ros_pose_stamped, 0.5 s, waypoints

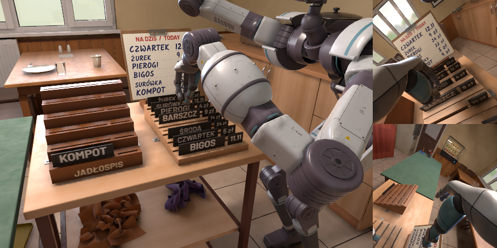R 722 -220 511, 0 0 -100, 100 0 0, 119, tips 21 -14 152, 30 130 154, 6 130 155. L 612 -48 133, 3 -15 -99, -11 98 -15, 15, tips 21 -40 153, 34 -76 155, 9 -76 155. Base. Camera 889 829 454, -28 -86 -42, -95 30 1
right_pose: {position: {x: 0.7224, y: -0.2205, z: 0.5106}, orientation: {x: -0.707, y: -0.707, z: 0.000, w: 0.000}}
right_gripper: {position: 0.1190}
right_thumb: {thumb_x: 0.0213, thumb_y: -0.0136, thumb_z: 0.1519}
right_index: {index_x: 0.0300, index_y: 0.1296, index_z: 0.1536}
right_middle: {middle_x: 0.0057, middle_y: 0.1303, middle_z: 0.1545}
left_pose: {position: {x: 0.6123, y: -0.0483, z: 0.1330}, orientation: {x: -0.057, y: 0.996, z: -0.074, w: 0.009}}
left_gripper: {position: 0.0151}
left_thumb: {thumb_x: 0.0212, thumb_y: -0.0401, thumb_z: 0.1531}
left_index: {index_x: 0.0338, index_y: -0.0756, index_z: 0.1545}
left_middle: {middle_x: 0.0088, middle_y: -0.0758, middle_z: 0.1547}
base: {forward: 0.0000, left: 0.0000, turn_left: 0.000}

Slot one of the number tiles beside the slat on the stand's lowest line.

right_pose: {position: {x: 0.7226, y: -0.2207, z: 0.5105}, orientation: {x: -0.707, y: -0.707, z: 0.000, w: 0.000}}
right_thumb: {thumb_x: 0.0212, thumb_y: -0.0135, thumb_z: 0.1519}
left_pose: {position: {x: 0.5359, y: -0.0952, z: 0.1177}, orientation: {x: -0.055, y: 0.996, z: -0.076, w: 0.006}}
left_gripper: {position: 0.0153}
left_thumb: {thumb_x: 0.0213, thumb_y: -0.0403, thumb_z: 0.1531}
left_index: {index_x: 0.0338, index_y: -0.0759, index_z: 0.1546}
left_middle: {middle_x: 0.0088, middle_y: -0.0757, middle_z: 0.1548}
